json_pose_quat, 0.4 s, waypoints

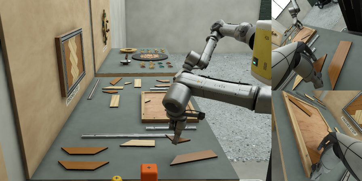R 452 -340 32, 5 -5 -100, 78 63 0, 33, tips 14 17 124, 16 85 126, 7 47 80, -11 43 71. L 574 352 81, 10 -2 -99, 28 96 0, 26, tips 15 -21 122, 17 -77 124, 7 -48 68, -11 -46 61. Base. Camera 718 1226 579, 1 -95 -32, -100 -1 -2
{"right": {"position": [0.452, -0.340, 0.032], "rotation": [0.033, 0.431, 0.901, -0.014], "gripper": 0.033, "thumb": [0.014, 0.017, 0.124], "index": [0.016, 0.085, 0.126], "middle": [0.007, 0.047, 0.080], "ring": [-0.011, 0.043, 0.071]}, "left": {"position": [0.574, 0.352, 0.081], "rotation": [0.052, 0.139, 0.989, -0.005], "gripper": 0.026, "thumb": [0.015, -0.021, 0.122], "index": [0.017, -0.077, 0.124], "middle": [0.007, -0.048, 0.068], "ring": [-0.011, -0.046, 0.061]}, "base": [0.000, 0.000, 0.000]}

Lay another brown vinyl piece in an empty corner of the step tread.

{"right": {"position": [0.452, -0.340, 0.080], "thumb": [0.014, 0.016, 0.124], "middle": [0.007, 0.047, 0.079], "ring": [-0.011, 0.044, 0.071]}, "left": {"rotation": [0.053, 0.139, 0.989, -0.006], "gripper": 0.011, "thumb": [0.016, -0.033, 0.120], "index": [0.019, -0.065, 0.120], "ring": [-0.011, -0.045, 0.061]}, "base": [0.001, 0.000, 0.000]}
